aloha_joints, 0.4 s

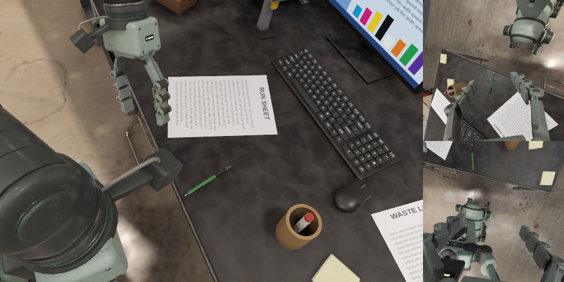R joints 167 20 -139 65 -27 115 -153, 439 -198 352, 0 0 -100, 0 -100 0, 116. L joints 142 20 -125 61 -17 96 -115, 549 56 253, -12 -44 -89, -51 79 -32, 79. Torso joints 182. Camera 497 -293 736, 25 43 -87, 90 -43 4
[2.475, 0.356, -2.176, 1.058, -0.295, 1.674, -1.999, 0.68, 2.915, 0.356, -2.434, 1.141, -0.464, 2.010, -2.673, 1.00, 0.182]

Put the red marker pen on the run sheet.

[2.381, 0.380, -2.157, 1.079, -0.198, 1.468, -1.831, 0.58, 2.915, 0.356, -2.434, 1.141, -0.463, 2.011, -2.673, 1.00, 0.182]
